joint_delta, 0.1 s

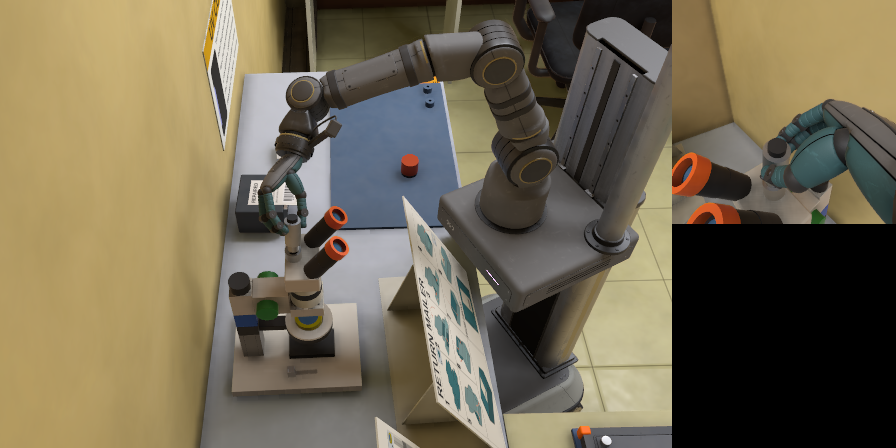R joints 14 15 -6 92 70 61 -40, 555 22 379, 4 75 -66, 99 7 13, 20, tips 13 22 104, 18 55 105, 3 55 106. Torso joints 575. Base. Camera 792 702 1225, -27 -59 -76, -89 45 -3

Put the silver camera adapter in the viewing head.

R468510491446401495590485t502519494i499489496m500492496 B500500500
